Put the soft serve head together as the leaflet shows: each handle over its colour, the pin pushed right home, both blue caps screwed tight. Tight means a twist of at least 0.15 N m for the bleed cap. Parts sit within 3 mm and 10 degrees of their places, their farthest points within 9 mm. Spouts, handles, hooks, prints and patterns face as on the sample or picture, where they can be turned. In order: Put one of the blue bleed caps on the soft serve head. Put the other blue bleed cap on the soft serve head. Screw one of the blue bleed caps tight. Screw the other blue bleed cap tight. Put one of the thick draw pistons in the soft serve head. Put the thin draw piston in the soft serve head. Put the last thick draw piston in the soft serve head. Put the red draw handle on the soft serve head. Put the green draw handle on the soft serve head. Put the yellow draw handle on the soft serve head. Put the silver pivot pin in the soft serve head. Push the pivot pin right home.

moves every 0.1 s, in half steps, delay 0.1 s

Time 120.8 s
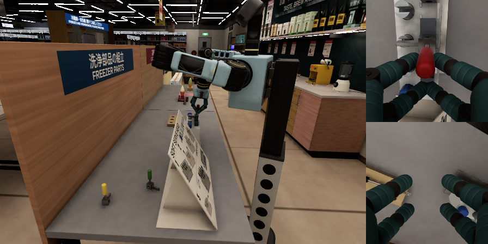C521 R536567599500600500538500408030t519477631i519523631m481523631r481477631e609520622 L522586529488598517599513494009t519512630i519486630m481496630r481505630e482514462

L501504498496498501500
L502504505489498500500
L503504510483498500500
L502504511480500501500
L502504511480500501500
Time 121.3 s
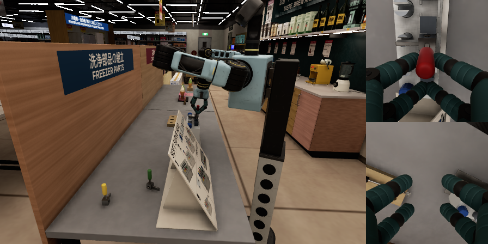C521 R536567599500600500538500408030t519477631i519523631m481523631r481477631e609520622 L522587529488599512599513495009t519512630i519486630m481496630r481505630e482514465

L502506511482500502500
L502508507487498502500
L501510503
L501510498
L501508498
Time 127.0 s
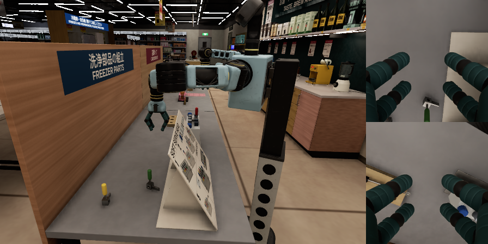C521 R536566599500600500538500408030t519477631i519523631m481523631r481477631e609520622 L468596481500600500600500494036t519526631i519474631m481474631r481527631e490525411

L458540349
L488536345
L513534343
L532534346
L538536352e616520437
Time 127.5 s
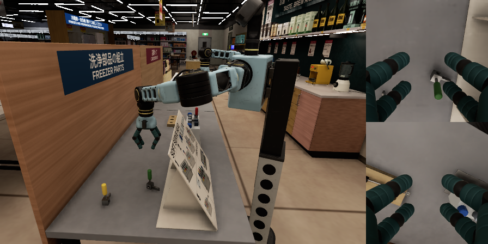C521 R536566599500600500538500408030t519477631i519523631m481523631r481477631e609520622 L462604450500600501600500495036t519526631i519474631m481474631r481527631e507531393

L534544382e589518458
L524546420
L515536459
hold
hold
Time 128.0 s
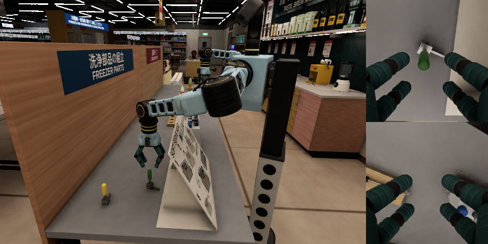C521 R536566599500600500538500408030t519477631i519523631m481523631r481477631e609520622 L468612430500600500600500495036t519526631i519474631m481474631r481527631e524534384

L503500499
L503498499500498500500
hold
hold
L498516493t500497500i500505499m500503500r500497500
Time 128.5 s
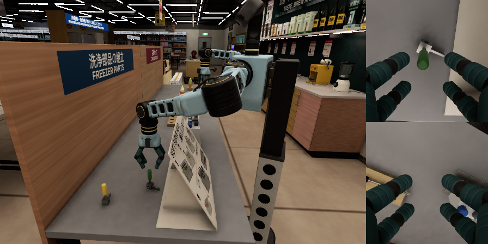C521 R536566599500600500538500408030t519477631i519523631m481523631r481477631e609520622 L468612430500600500600500496036t519526631i519474631m481474631r481527631e525534384

L497532486t500492498i500513496m500512497r500488497
L497548478t500497499i500506499m500505499r500495499
L496554475500498500500t500501501i500498501m500500501r500500501
L495550477t500503501
L499542480m500497501
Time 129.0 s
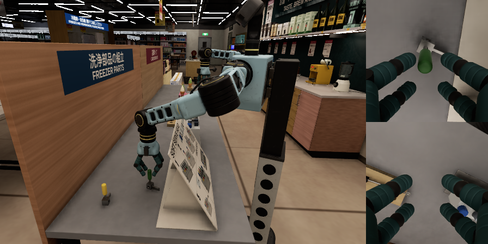C521 R536566599500600500538500408030t519477631i519523631m481523631r481477631e609520622 L467621426500600500600500496027t519523631i519479631m481479631r481522630e523533385

L500526489r500501500
hold
hold
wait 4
L501498503
hold
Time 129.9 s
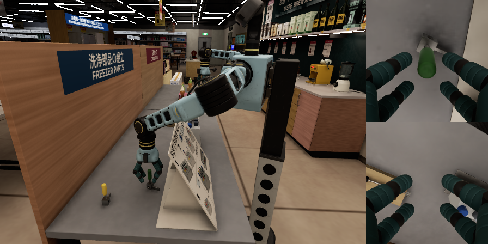C521 R536566599500600500538500408030t519477631i519523631m481523631r481477631e609520622 L466625425500600500600500497031t519524631i519477631m481477631r481523631e521533386

hold
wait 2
L503500499t500495500i500506500m500505500r500495500
hold
Lt500495500i500506500m500505500
L503500499t500495500i500506500m500505500r500495500
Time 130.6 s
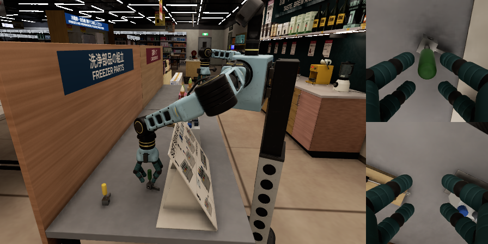C521 R536566599500600500538500408030t519477631i519523631m481523631r481477631e609520622 L466625425500600500600500497024t519520631i519480631m481480631r481520631e521533386

Lt500495500i500506500m500505500r500495500
Lt500495500i500506500m500505500r500495500
Lt499500500i500501500m500505500r500495500
Lm500505500r500495500
Lm500505500r500495500
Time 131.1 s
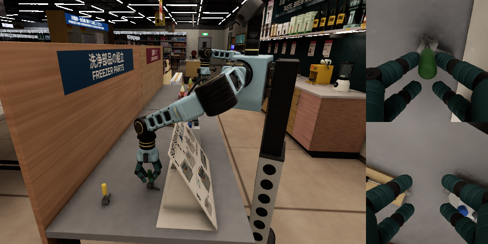C521 R536566599500600500538500408030t519477631i519523631m481523631r481477631e609520622 L466625425500600500600500497014t519515631i519485632m481487631r481514631e521533386

Lm500505500r500495500
Lt501500500m500505500r500495500
Lm500505500r500495500
Lt500494498i500510496m500508497r500493497
Lt500482492i500527486m500523485r500477486
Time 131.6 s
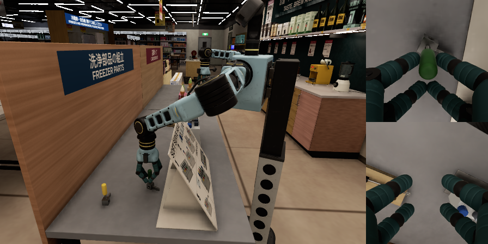C521 R536566599500600500538500408030t519477631i519523631m481523631r481477631e609520622 L466625425500600500600500497015t519516631i519485632m481493631r481507631e521533386

Lt500473485i500539473m500535471r500465472
Lt500471483i500541469m500537467r500463468
Lm500537468r500463468
hold
Lt500473484i500541468
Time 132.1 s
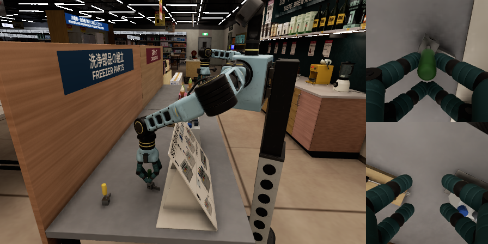C521 R536566599500600500538500408030t519477631i519523631m481523631r481477631e609520622 L466625425500600500600500497009t519513630i519488631m481496630r481505630e521533386

hold
L502488507502494501500
L501468520502484501500
L500448547503462499500
L498436584501436496500
L495434615503414497500
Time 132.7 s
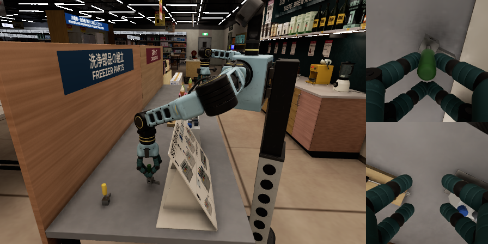C521 R536566599500600500538500408030t519477631i519523631m481523631r481477631e609520622 L466620429500600501600500510009t519513630i519488631m481496630r481505630e521533386

L495434634503400497500
L494436640505394498500
L496436641505390498500
Re500502500 L501436640506390500500e419474560
L507436641508390501500
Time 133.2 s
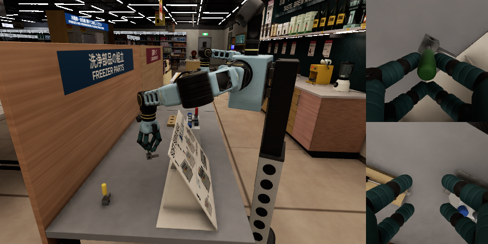C521 R536566599500600500538500408030t519477631i519523631m481523631r481477631e609520622 L464606457500600504568497573009t519513630i519488631m481496630r481505630e508531393

L519436638508390503500
L529434638506390502500
L541434634506390502500
L553432631508390503500e440458597
L564434625507390505500
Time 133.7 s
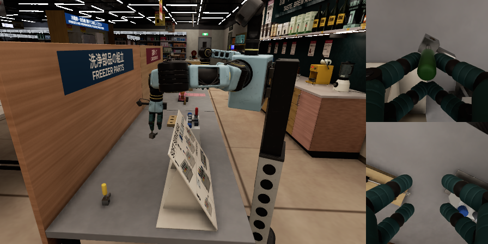C521 R536566599500600500538500408030t519477631i519523631m481523631r481477631e609520622 L469593486495600505496494600009t519513630i519488631m481496630r481505630e492525409

L571432623505390504500
L579434617503390503500
L584434615502390505500
L587436612502390505500e486446646
L593436610502390505500e502444649
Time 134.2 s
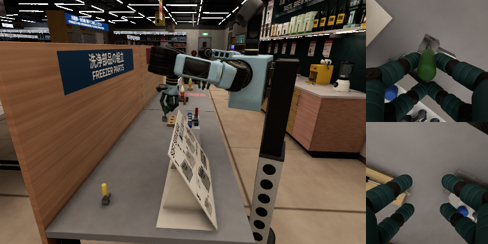C521 R536566599500600500538500408030t519477631i519523631m481523631r481477631e609521622 L484579512488599500426491567009t519513630i519488631m481496630r481505630e482515433

L596436606502390505500
L600436601501390504500
L603438598499390504500t500473485i501542468
L604440596499392504500
L596444587499402504500i501542468
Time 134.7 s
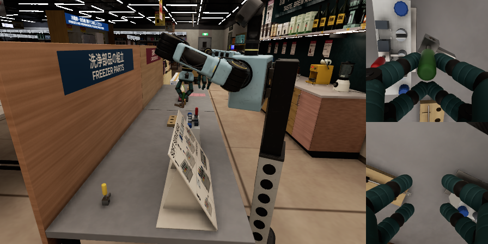C521 R536567599500600500538500408030t519477631i519523631m481523631r481477631e609521622 L504566534488599489401487495009t519513630i519488631m481496630r481505630e486504465

L584452573499422502500i501542468
L561464549500448500500i501542468
L533480527500472500500i501542468
Li501542468
Li501542467
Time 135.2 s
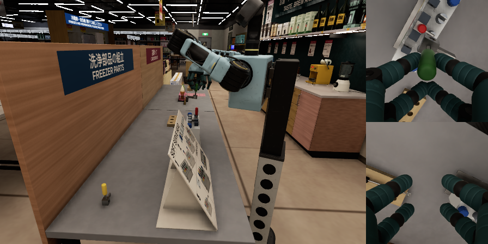C521 R536567599500600500538500408030t519477631i519523631m481523631r481477631e609521622 L518558547492598483413485453009t519513630i519488631m481496630r481505630e496499484

Li501542467
L501498496503500499500i501542467
Li501542467
Li502542467
Li502542467 B500500499
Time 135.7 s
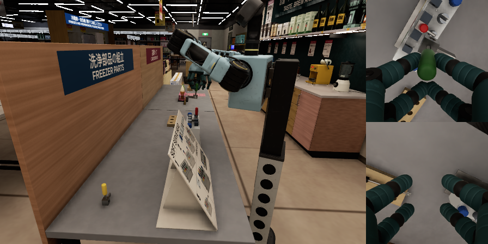C521 R536567599500600500538500408030t519477631i519523631m481523631r481477631e609521622 L518558547493598484414486452009t519513630i519488631m481496630r481505630e497499484

Li502542467 B502501489
Li502542467 B504503473
L501500498i502542467 B506505460
Li502542467 B507505458
Li502542467 B505504469
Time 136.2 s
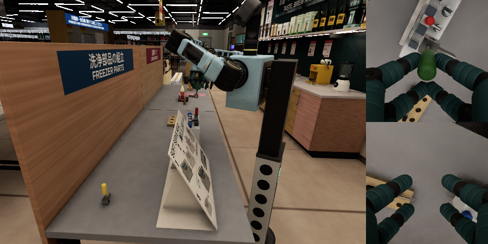C521 R543567603500600500530500405030t519477631i519523631m481523631r481477631e616521620 L520558553491598485410486459009t519513630i519488631m481496630r481505630e494499490

Li502542467
Li502542467
Li502542467
Li502542467
Li502542467
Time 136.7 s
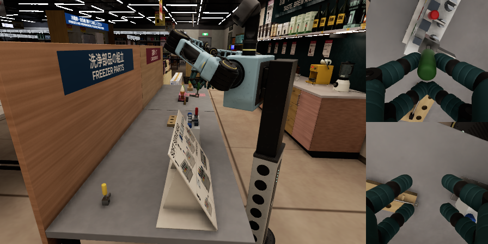C521 R546566604500600500527500404030t519477631i519523631m481523631r481477631e621521618 L521558555491598485408486463009t519513630i519488631m481496630r481505630e493499495

Li502542467
Li502542467
Li502542467
Li502542467
Li502542467
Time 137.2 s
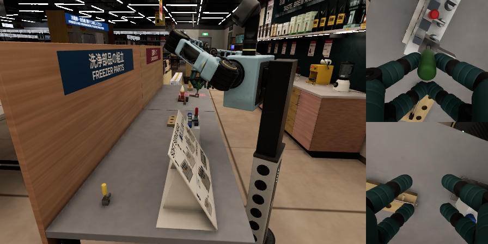C521 R546567604500600500527500404030t519477631i519523631m481523631r481477631e621521618 L521558555491598485408486463009t519513630i519488631m481496630r481505630e493499495

Lt500474485i502542467
Li502542467
Li502542467
L501506496i502542467
L499528496i502542467
L499558496i502542466
L499594496i502542466
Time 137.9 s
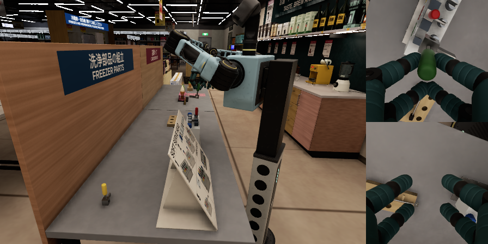C521 R546567604500600500527500404030t519477631i519523631m481523631r481477631e621521618 L521560555491598485408486463009t518513630i519488631m481496630r481505630e492499495

L499614496i502542466
L500610494i502542467
L500588494i502542467
L502552494i502542466
L501524496i502542466
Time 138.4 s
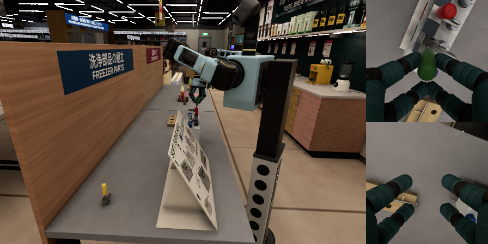C521 R546567604500600500527500404030t519477631i519523631m481523631r481477631e621521618 L521581555491598485408486463009t518513630i519488631m481496630r481505630e490508498

Li503542466
Li503542466
Li503542466
Li503542466
Li503542466
Li503542466
L500498494i503542466
Li503542466
Li503542466
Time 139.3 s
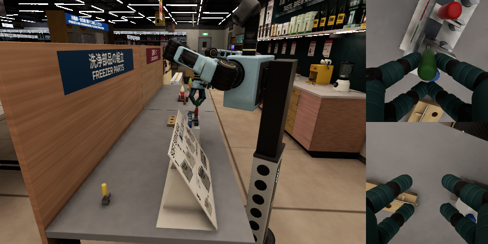C521 R546567604500600500527500404030t519477631i519523631m481523631r481477631e621521618 L521583555491598485408486463009t518513630i519488631m481496630r481505630e490509498

Li503542466
Li503542466
Li503542466
Li503542466
L501502498i503542466
L503506499i503542466
L503510499i503542466
L501512498i503542466
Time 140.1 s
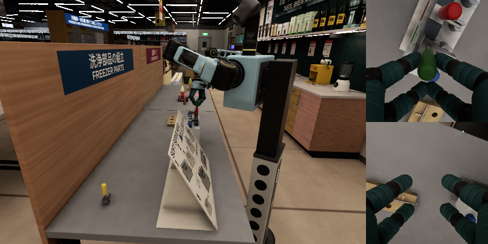C521 R546567604500600500527500404030t519477631i519523631m481523631r481477631e621521618 L521583555491598485408486463009t518513630i519488631m481496630r481505630e490509498

L501512498i503542466
Li503542466
L501506496i503542466
L501504498i503542466
Li503542466
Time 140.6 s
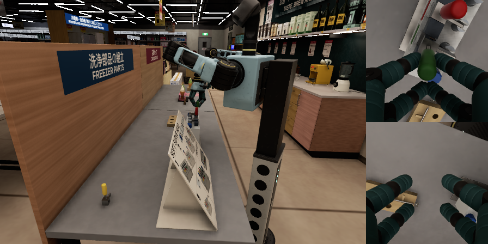C521 R546567604500600500527500404030t519477631i519523631m481523631r481477631e621521618 L521586555491598485408486463009t518513630i519488631m481496630r481505630e490510499

L500500500t499474486i503542466
L500502500i503542466
L501504498503500499500i503542466
L501504492509500499500i503542466
L500504487515500499500t501474486i503542466
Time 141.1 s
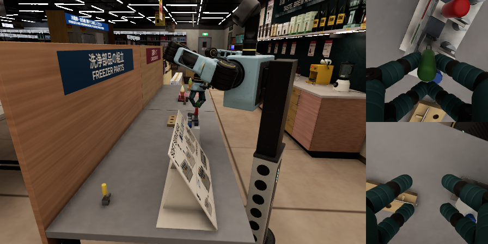C521 R546567604500600500527500404030t519477631i519523631m481523631r481477631e621521618 L521586555491599485408486463009t517513630i519488631m481496630r481505630e490511499

L500506483520500499500i503542466
L501500498498500499500i503542466
Li503542466
Li503542466
Li503542466
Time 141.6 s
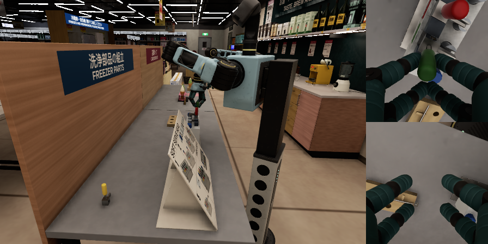C521 R546567604500600500527500404030t519477631i519523631m481523631r481477631e621521618 L521586555492599488408488462009t518513630i519488630m481496630r481505630e489510497

Li503542466
Li503542466
L499496496i503542466
L501490496i503542466
L501484496i503542466
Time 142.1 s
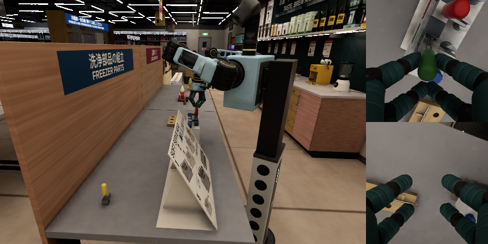C521 R546566604500600500527500404030t519477631i519523631m481523631r481477631e621521618 L521586555492599487408487462009t518513630i519488630m481496630r481505630e490510498

L502480494502496501500i503542466
L501480492502494501500i503542466
Li503542466
Li503542466
L501496498i503542466
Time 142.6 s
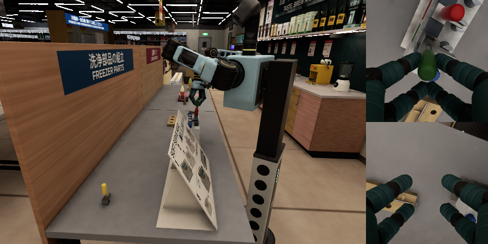C521 R546567604500600500527500404030t519477631i519523631m481523631r481477631e621521618 L521583554492599488409487460009t518513630i519488630m481496630r481505630e489508497

Li503542466
Li503542466
Li503542466
L501502496i503542466
L501506498499498502500i503542466
L501510498i503542466
